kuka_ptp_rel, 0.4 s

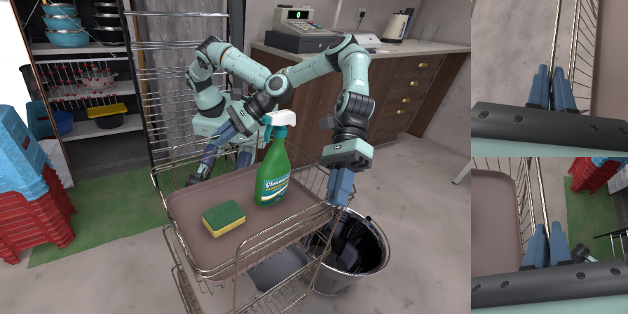R joints -50 60 12 56 110 -107 94, 364 115 799, 33 -66 -67, -58 -71 41, 10. L joints 75 30 72 85 141 -18 -64, 510 445 808, 80 -3 -59, -49 -59 -64, 10. Torso joints 114. Camera 903 351 1133, -79 -26 -56, -34 94 4

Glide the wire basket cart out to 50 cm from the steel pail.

R: PTP_REL {A1 0.11, A2 -0.23, A3 0.04, A4 0.39, A5 -0.02, A6 0.29, A7 0.09}
R: GRIP(0.0)
L: PTP_REL {A1 -0.98, A2 0.02, A3 -1.46, A4 0.38, A5 -0.65, A6 1.22, A7 0.81}
L: GRIP(0.5)
